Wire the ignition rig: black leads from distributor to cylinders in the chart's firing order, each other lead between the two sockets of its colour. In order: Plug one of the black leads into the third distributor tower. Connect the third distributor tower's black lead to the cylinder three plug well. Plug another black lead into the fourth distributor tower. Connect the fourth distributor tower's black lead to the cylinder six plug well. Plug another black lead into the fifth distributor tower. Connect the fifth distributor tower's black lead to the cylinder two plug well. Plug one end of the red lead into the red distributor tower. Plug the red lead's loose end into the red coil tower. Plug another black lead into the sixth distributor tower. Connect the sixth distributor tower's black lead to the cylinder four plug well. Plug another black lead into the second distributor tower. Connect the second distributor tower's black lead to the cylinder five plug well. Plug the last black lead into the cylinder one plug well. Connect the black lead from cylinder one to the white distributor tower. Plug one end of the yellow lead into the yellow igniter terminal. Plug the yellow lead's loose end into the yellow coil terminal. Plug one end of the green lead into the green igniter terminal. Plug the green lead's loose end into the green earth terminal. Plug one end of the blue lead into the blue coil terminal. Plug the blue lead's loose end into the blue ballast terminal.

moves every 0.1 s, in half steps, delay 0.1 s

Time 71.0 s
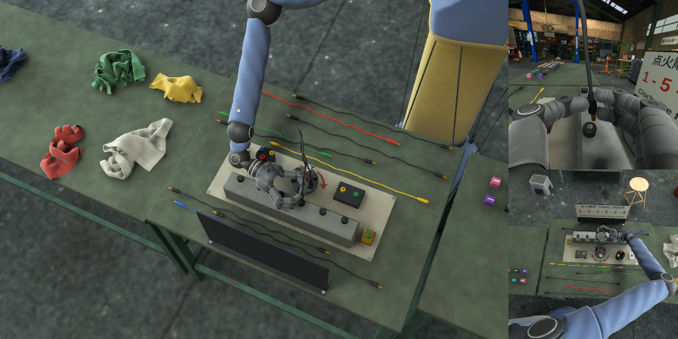C562 R508895431581510443443498418008t500482658i515510660m485515659e485816574

R503506507496500502500
R501506508496500500500
R501506506
R502508506497500499500
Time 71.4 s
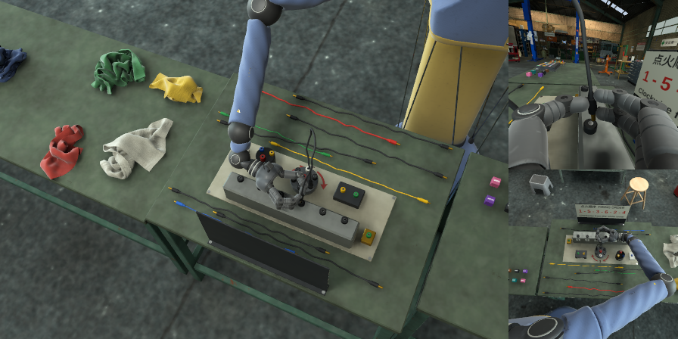C562 R508897432581509443443496418008t500482658i515510660m485515659e485818574

R504504505
R505502502
R506500498
R506500498
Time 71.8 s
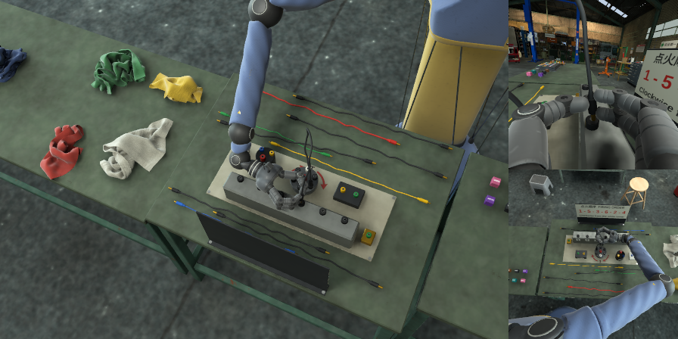C562 R508899432582508443443496418008t500482658i515510660m485515659e486819574

R503496501
R502496504
hold
hold
